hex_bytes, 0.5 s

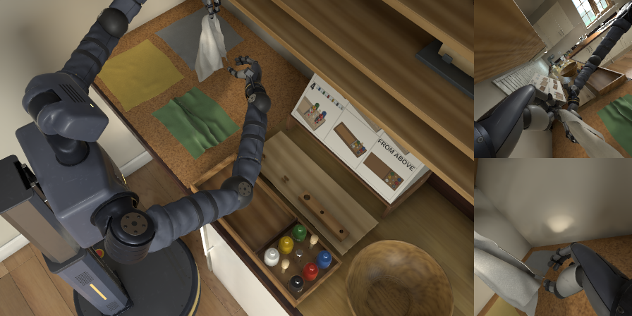R -8 1214 1069, -72 34 60, 64 0 77, 26, tips 15 26 125, 23 67 125, 6 67 125, -10 40 66, -21 39 60. L -76 1012 1108, 28 90 -34, -57 44 70, 0, tips 19 -51 120, 28 -57 126, 6 -49 123, -10 -43 56, -22 -42 51. Base. Camera 1332, 0 87 50, 100 0 0

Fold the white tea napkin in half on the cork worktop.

8547F388A7FF7CD7FEBB7800800800800800800800800800800800800800800800800800800800800800FFF800800800800800800800800800800800800800800800800800800
